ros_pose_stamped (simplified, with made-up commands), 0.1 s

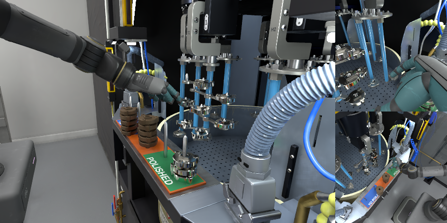R 517 -56 1029, 64 37 -67, 51 -86 0, 45, tips 13 0 105, 13 78 105, 6 37 62. Base. Camera 283 -549 1163, 41 86 -29, 90 -43 1
pose: {position: {x: 0.5173, y: -0.0557, z: 1.0290}, orientation: {x: -0.881, y: -0.240, z: -0.393, w: 0.106}}
gripper: {position: 0.0452}
thumb: {thumb_x: 0.0131, thumb_y: -0.0003, thumb_z: 0.1046}
index: {index_x: 0.0131, index_y: 0.0784, index_z: 0.1053}
middle: {middle_x: 0.0055, middle_y: 0.0366, middle_z: 0.0624}
base: {forward: 0.0000, left: 0.0000, turn_left: 0.000}

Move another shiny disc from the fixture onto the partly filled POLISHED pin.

pose: {position: {x: 0.5241, y: -0.0554, z: 1.0338}, orientation: {x: -0.884, y: -0.241, z: -0.387, w: 0.104}}
gripper: {position: 0.0453}
thumb: {thumb_x: 0.0131, thumb_y: 0.0003, thumb_z: 0.1046}
index: {index_x: 0.0132, index_y: 0.0781, index_z: 0.1052}
base: {forward: 0.0000, left: 0.0003, turn_left: 0.000}
